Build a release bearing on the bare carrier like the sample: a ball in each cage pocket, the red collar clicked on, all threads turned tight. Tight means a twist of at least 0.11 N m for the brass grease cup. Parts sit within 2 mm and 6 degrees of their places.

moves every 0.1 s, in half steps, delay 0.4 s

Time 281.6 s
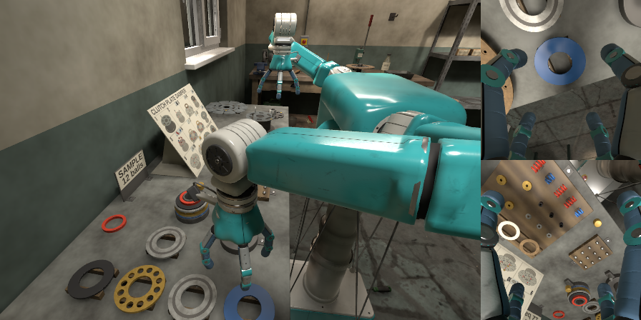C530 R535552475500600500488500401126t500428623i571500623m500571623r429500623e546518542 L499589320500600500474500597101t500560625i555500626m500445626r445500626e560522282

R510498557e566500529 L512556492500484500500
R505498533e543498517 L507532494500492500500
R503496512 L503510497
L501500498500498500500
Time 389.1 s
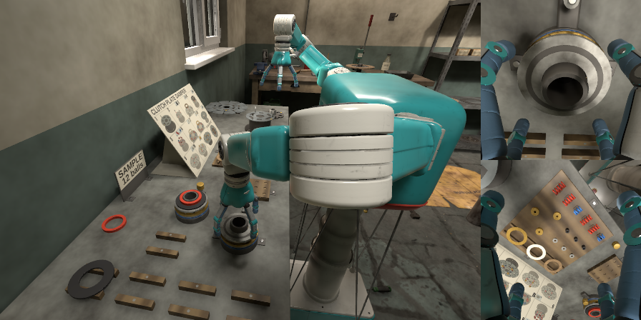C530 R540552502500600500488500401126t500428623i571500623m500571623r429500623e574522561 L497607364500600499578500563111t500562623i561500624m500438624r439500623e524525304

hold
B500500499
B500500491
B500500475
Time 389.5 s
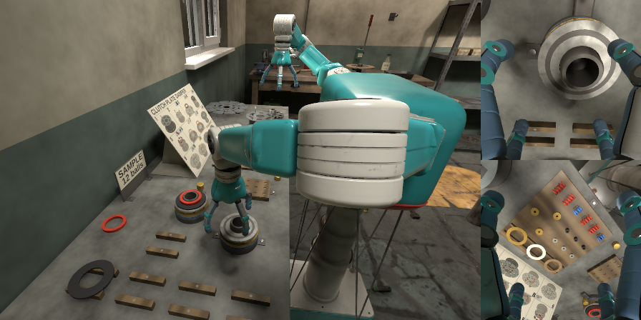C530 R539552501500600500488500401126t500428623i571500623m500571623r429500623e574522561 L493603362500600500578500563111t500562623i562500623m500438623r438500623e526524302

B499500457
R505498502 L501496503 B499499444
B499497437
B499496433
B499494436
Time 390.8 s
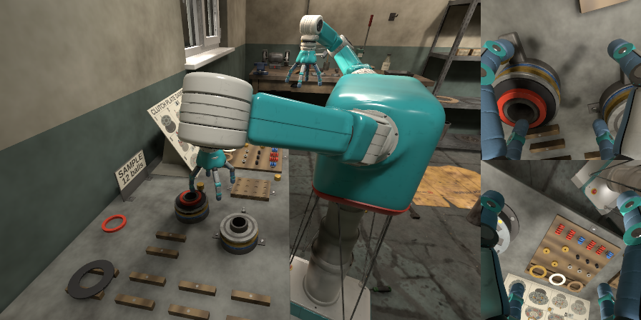C530 R568552514500600500457500410126t500428623i571500623m500571623r429500623e620522559 L479603397500600500594500535111t500563623i562500623m500438623r438500623e491524330

hold
hold
hold
hold
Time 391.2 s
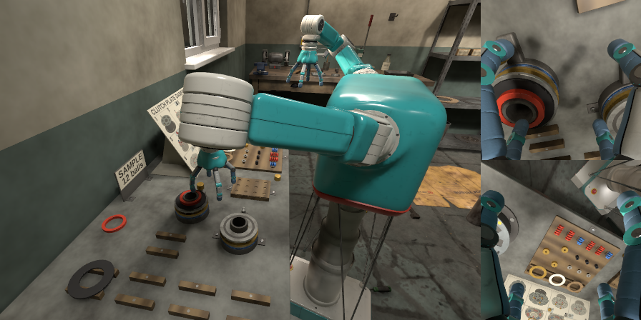C530 R569552513500600500456500410126t500428623i571500623m500571623r429500623e620522558 L479603396500600500594500535111t500563623i562500623m500438623r438500623e492524329

hold
L486498483500498500500t500497500i497500500m500503500r502500500 B500500500
L470500465t500491501i488500501m500512501r511500501
L455500443500496500500t500496501i496500501m500505501r504500501
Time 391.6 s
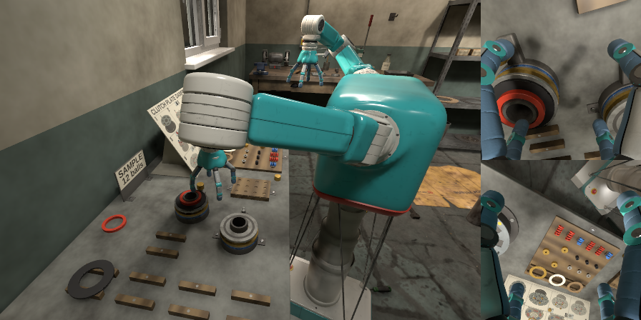C530 R569552513500600500456500410126t500428623i571500623m500571623r429500623e620522558 L479603397500600500594500534111t500563623i562500623m500438623r438500623e492524329

R498498499 L435502430500494500500t500491501i487500501m500513501r513500501
L426504424500494500500t500504499i505500499m500495499r495500499
L431504419500494500500
L431502419500492500500e514504478
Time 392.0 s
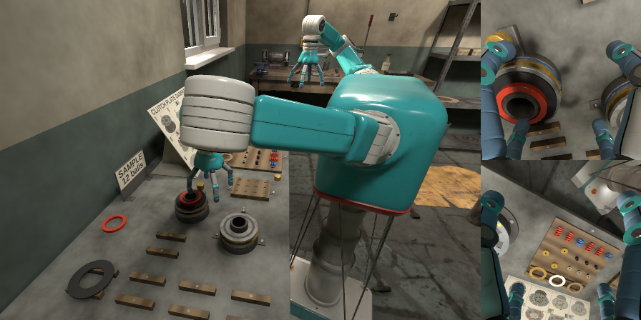C530 R570552513500600500456500410126t500428623i571500623m500571623r429500623e622522558 L477604393500600500594500535104t500559623i559500624m500441624r441500624e493525327

L428502420499492502500
L426502424499494502500
L427502422500494500500
L428504420500494500500
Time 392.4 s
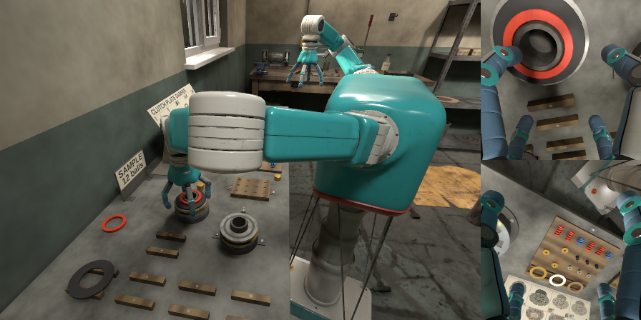C530 R569552513500600500456500410126t500428623i571500623m500571623r429500623e621522558 L461605378500600500592499539101t500558624i556500624m500444624r443500624e496527318

L430506421499494502500
L428510425499494502500
L427512427499494502500
L430514425500494500500
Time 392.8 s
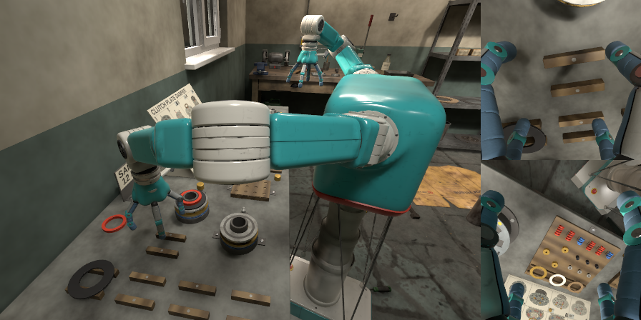C530 R569552513500600500456500410126t500428623i571500623m500571623r429500623e620522558 L444606361500600501590499544107t500560623i560500623m500440623r440500623e497529316

R503498499 L435514430500494500500
L450518450499496502500
L468522468497496501500
L486514483
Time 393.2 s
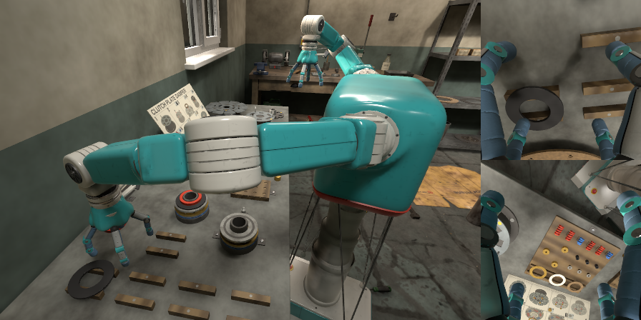C530 R569552513500600500456500410126t500428623i571500623m500571623r429500623e620522558 L430608346500600501588500548107t500560623i560500623m500440623r440500623e494535319

hold
hold
L501496498
hold
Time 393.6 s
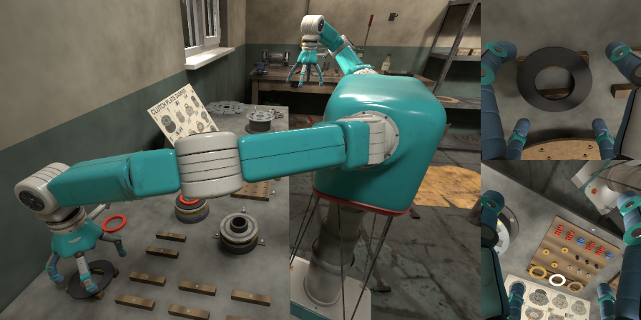C530 R569552513500600500456500410126t500428623i571500623m500571623r429500623e620522558 L417613333501600500586499551107t500560623i560500623m500440623r440500623e488545328

hold
R503496499 L497516501
L494534499501500503500
L494534499
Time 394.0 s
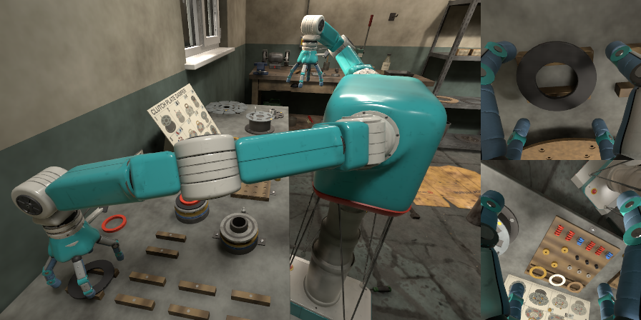C530 R569552513500600500456500410126t500428623i571500623m500571623r429500623e620522558 L417614333500600500586500552107t500560623i560500623m500440623r440500623e488546329

L496522498
L500508500
hold
hold
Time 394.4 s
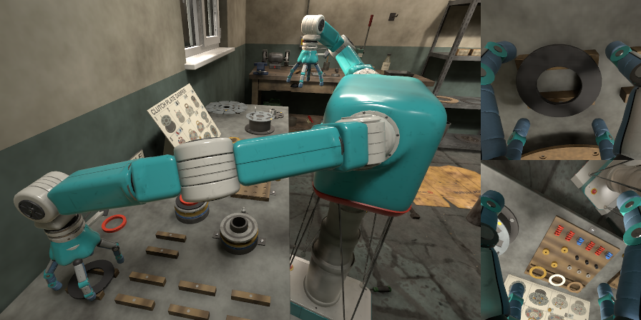C530 R569552513500600500456500410126t500428623i571500623m500571623r429500623e620522558 L416618333500600500586500552107t500560623i560500623m500440623r440500623e487548331

Lt500493500i496500500m500504500r504500500
Lt500486500i488500500m500512500r512500500
Li488500500m500512500
Lt500501500i499500500m500502500r501500500
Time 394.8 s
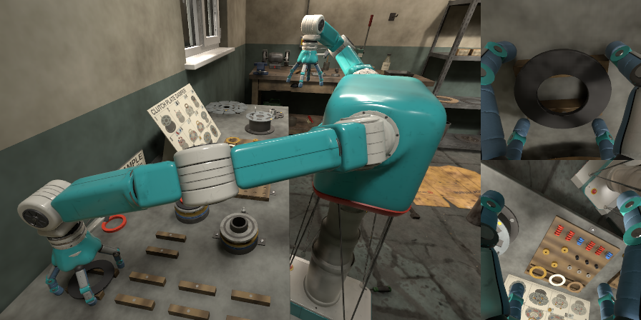C530 R569552513500600500456500410126t500428623i571500623m500571623r429500623e620522558 L415621333499600500586500552107t500560623i560500623m500440623r440500623e486551332

Lt500500501i498500501m500508501r502500501
Lt500498501i496500501m500509501r505500501
L503500499t500495500i492500500m500512500r508500500
L508486501t500493500i493500500r508500500
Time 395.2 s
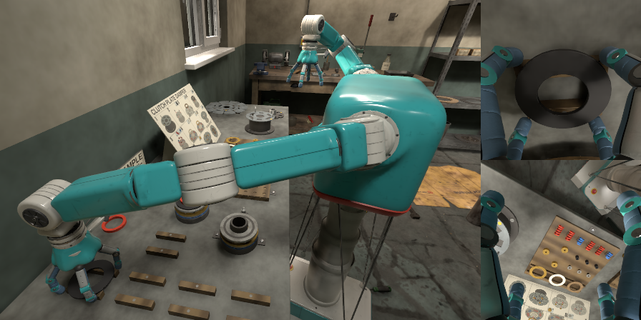C530 R569552513500600500456500410126t500428623i571500623m500571623r429500623e620522558 L415621333499600500586500552098t500554623i553500623m500443623r446500623e486551332

L514472504t500491500i491500499m500512500r510500499
L534462513t500492500i489500499m500512500r511500499e523444458
L555460520t500492500i487500499m500510500r513500499
L575464529t500491500i486500499m500511500r514500499
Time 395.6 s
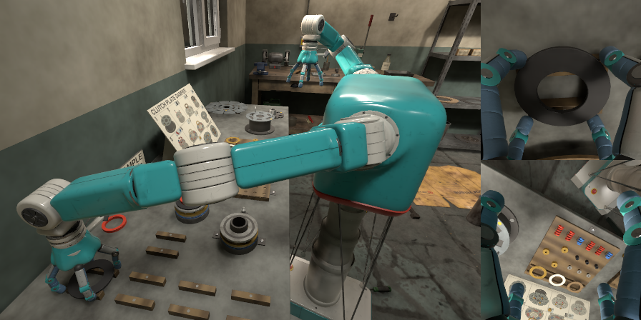C530 R569552513500600500456500410126t500428623i571500623m500571623r429500623e620522558 L415620333499600500585501552095t500554624i550500624m500446623r449500624e486550332

L588470534
L594472539t500491499
L596472540
L598472541
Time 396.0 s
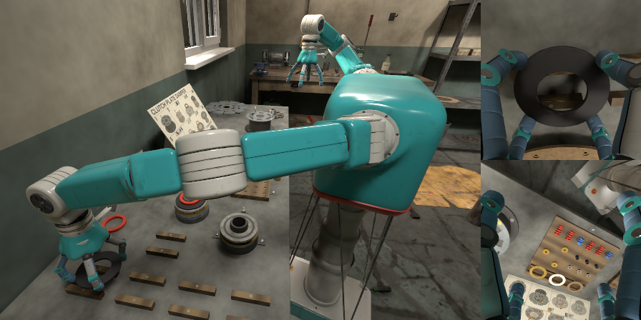C530 R569552513500600500456500410126t500428623i571500623m500571623r429500623e620522558 L420615335499600500586501552085t500550624i549500624m500452623r450500623e491540323

L596474540
L597480538
L597488538
L598496541
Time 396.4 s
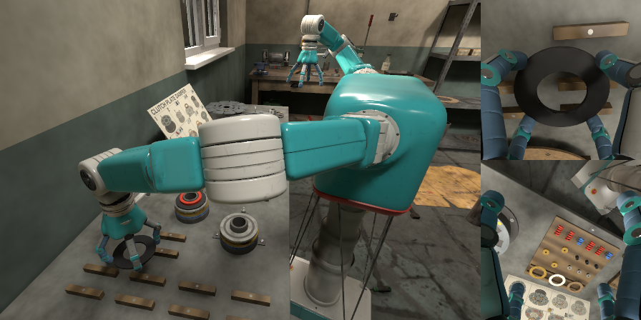C530 R569552513501600500456500410126t500428623i571500623m500571623r429500623e620522558 L441608342499600500585501552085t500550623i548500624m500452623r451500623e502530310

L598500541
L598500541
L597500538
L591502536
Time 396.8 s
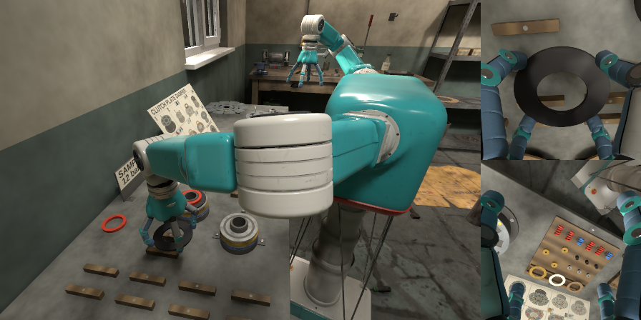C530 R569552513500600500456500410126t500428623i571500623m500571623r429500623e620522558 L462604350499600500586501552085t500550623i548500624m500452623r451500623e511527302

L581502534
L565504526
L547504518
L526502509
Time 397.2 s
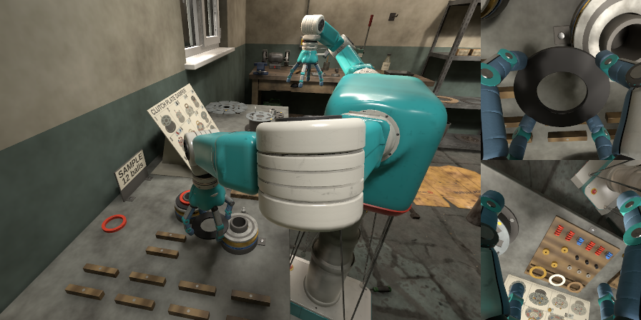C530 R569552513500600500456500410126t500428623i571500623m500571623r429500623e620522558 L483605359499600500586501552085t500550623i548500624m500452623r451500623e516526298

hold
Li486501499m500512499r514501499
Li486501499r514501499
L500498500i486501499r514501499
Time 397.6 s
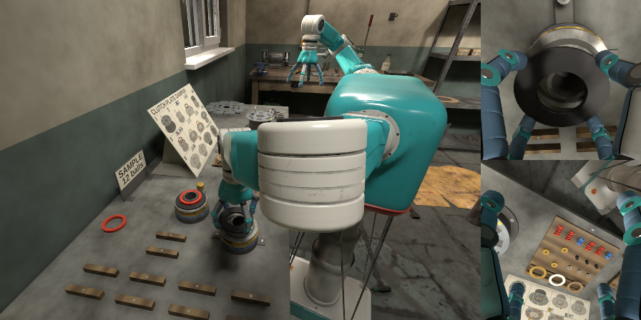C530 R569552513500600500456500410126t500428623i571500623m500571623r429500623e620522558 L497606364499600500586501552085t500550623i548500624m500452623r451500623e516526299

L498506499502500496500i486501499r514501499
L499518497504500495500i486501499r514501499
L499522497i486501499r514501499
L501518498t500493500i488501499m500510499r512501499
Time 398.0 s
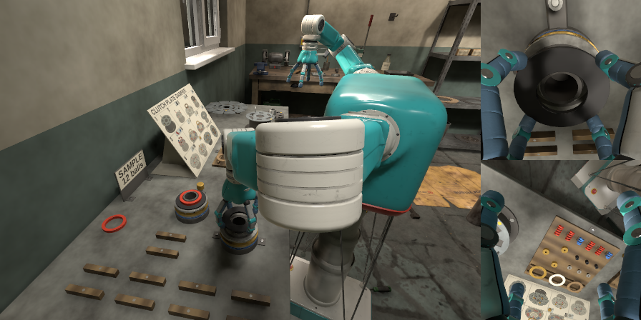C530 R569552513500600500456500410126t500428623i571500623m500571623r429500623e620522558 L499606365499600500586500552085t500550623i548500624m500452623r451500623e516527299

L500510500t500497500i495501500m500504500r505501500
Lt500501500i501500500m500499500r499500500
Lt500502500i502500500m500498500r498500500
Lt500503500i503500500m500497500r497500500
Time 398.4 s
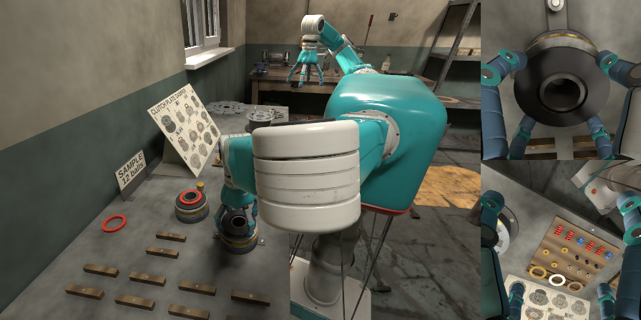C530 R569552513500600500456500410126t500428623i571500623m500571623r429500623e620522558 L498610364502600502586497552085t500550623i548500624m500452623r451500623e515527299

Lt500504500i504500500m500496500r496500500
Lt500505500i506500500m500493500r495500500
hold
hold
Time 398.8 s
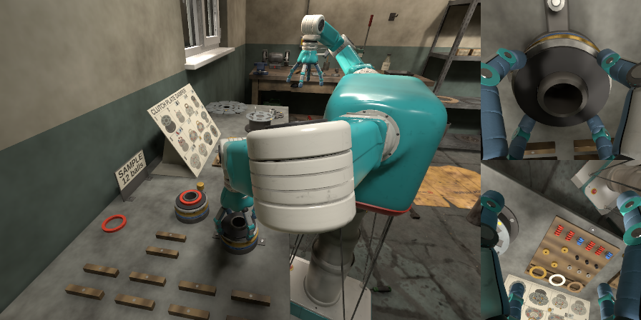C530 R569552513500600500456500410126t500428623i571500623m500571623r429500623e620522558 L498611364502600502586498552087t500551623i550500624m500451623r449500623e514528299

hold
L502496501
L497482501
L491466500
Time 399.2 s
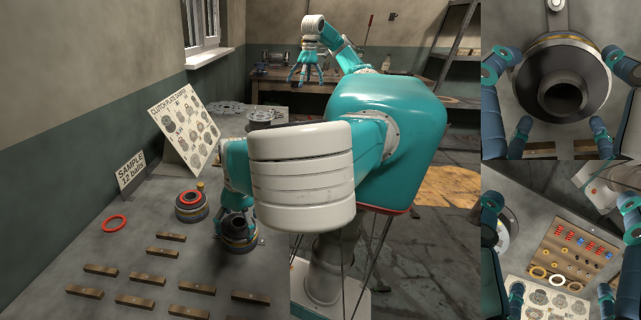C530 R569552513500600500456500410126t500428623i571500623m500571623r429500623e620522558 L498611364502600502586498552099t500557623i555500624m500445623r444500624e514528299

L479462502497500501500
L465468504497500503500i501500500
L472480503e493488512
L488490501e497492507
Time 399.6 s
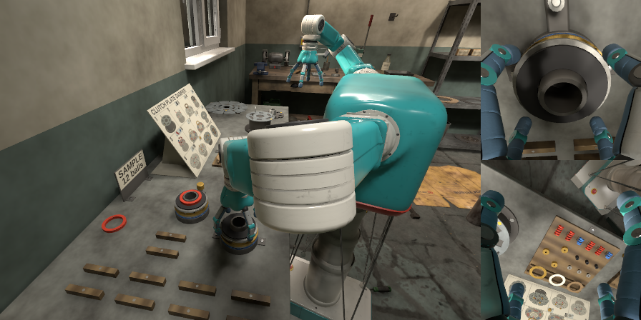C530 R569552513500600500456500410126t500428623i571500623m500571623r429500623e620522558 L498611365502600502586498552100t500557623i556500624m500443623r444500624e515528299

hold
hold
hold
hold
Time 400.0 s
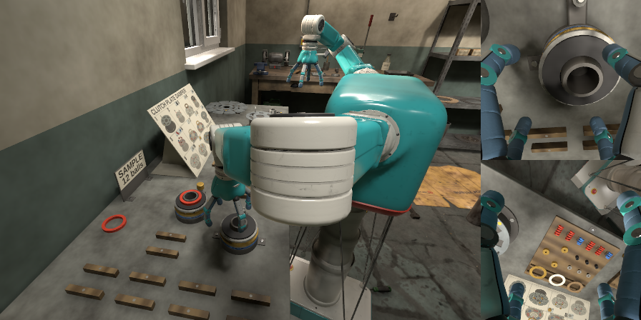C530 R569552513500600500456500410126t500428623i571500623m500571623r429500623e620522558 L492604365501600500586499552101t500557623i557500624m500443623r444500624e514526300

B500500497
B500500485
B500500467
R504498500 L502498501 B500499455
